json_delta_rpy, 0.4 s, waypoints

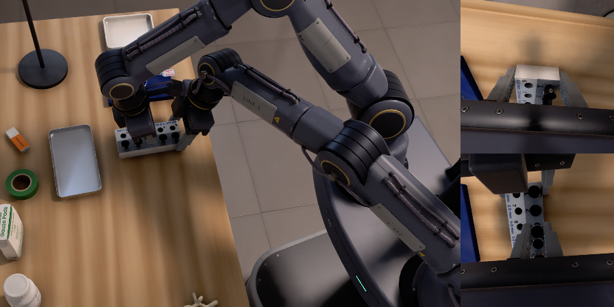R 463 -383 905, -25 4 -97, 14 99 0, 17. L 396 -391 861, 34 -5 -94, 15 99 0, 60. Camera 665 220 1941, -28 -42 -86, -91 39 11

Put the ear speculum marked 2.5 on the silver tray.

{"right": {"position": {"x": 23.1, "y": -1.2, "z": 20.7}, "rotation": {"roll": 1.6, "pitch": -9.0, "yaw": 6.9}, "grip": 0.12}, "left": {"position": {"x": -0.3, "y": -0.2, "z": 0.2}, "rotation": {"roll": -0.1, "pitch": -0.1, "yaw": -0.1}, "grip": 0.49}}
